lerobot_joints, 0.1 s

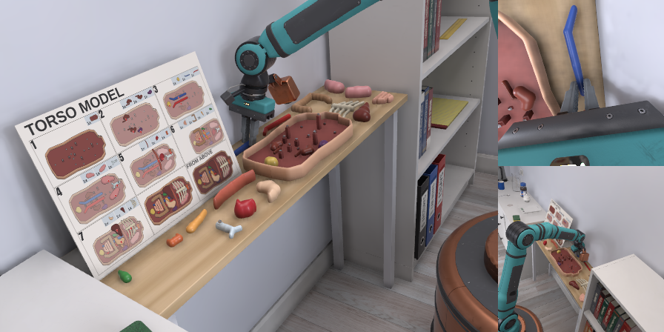R joints 4 12 106 4 50 102, 779 -44 768, 20 4 -98, 93 -33 18, 12. Camera 411 1032 1292, 29 -83 -47, -96 -26 -13
{"j1.pos": 4.5, "j2.pos": 12.1, "j3.pos": 106.3, "j4.pos": 4.2, "j5.pos": 50.1, "j6.pos": 102.5, "grip.pos": 11}

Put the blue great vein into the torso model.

{"j1.pos": 4.4, "j2.pos": 12.1, "j3.pos": 106.2, "j4.pos": 4.2, "j5.pos": 50.3, "j6.pos": 102.5, "grip.pos": 9}
